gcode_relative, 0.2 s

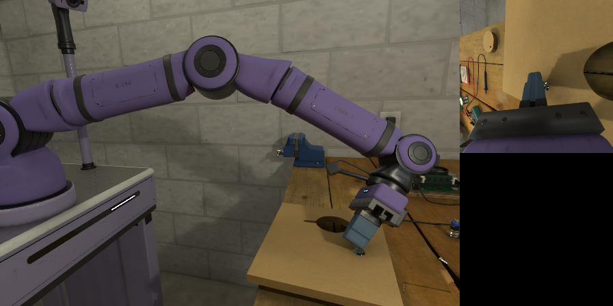R 952 1 69, -49 -49 -72, -22 87 -44, 0. Camera 876 -488 351, -30 92 -24, 95 30 -5

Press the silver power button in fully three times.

G91 G1 X-0.8 Y-0.1 Z-9.4 A0.0 B0.0 C0.0 S0.1
